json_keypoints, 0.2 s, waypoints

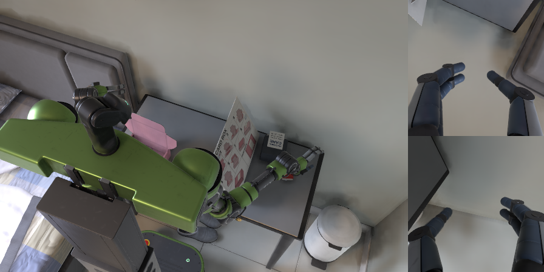R 641 -589 168, 77 -58 -28, 32 -4 95, 88, tips 0 -53 146, 12 52 147, -12 52 147. L 533 336 389, 80 -33 -50, 10 90 -43, 40, tips 0 29 145, 12 -28 146, -12 -28 146. Base. Camera -331 -396 1633, 51 19 -84, 36 -93 1
{"right": {"points": [548.8, -519.9, 201.8, 623.4, -587.1, 116.9, 658.2, -590.9, 218.7], "thumb": [0.0, -53.0, 145.9], "index": [11.5, 51.9, 146.8], "middle": [-11.5, 51.7, 146.6]}, "left": {"points": [436.9, 375.8, 448.8, 535.9, 362.7, 375.8, 529.8, 309.3, 401.5], "thumb": [0.0, 28.8, 145.1], "index": [11.5, -27.8, 146.5], "middle": [-11.5, -28.0, 146.3]}, "base": [0.0, 0.0, 0.000]}

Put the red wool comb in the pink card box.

{"right": {"points": [539.6, -514.9, 200.9, 616.8, -575.4, 113.2, 666.8, -548.4, 205.1], "thumb": [0.0, -53.2, 145.9], "index": [11.5, 51.6, 147.0], "middle": [-11.5, 52.4, 146.8]}, "left": {"points": [436.9, 375.6, 448.8, 535.9, 362.4, 375.8, 529.8, 309.0, 401.6], "thumb": [0.0, 28.8, 145.0], "index": [11.5, -27.4, 146.5], "middle": [-11.5, -27.6, 146.3]}}
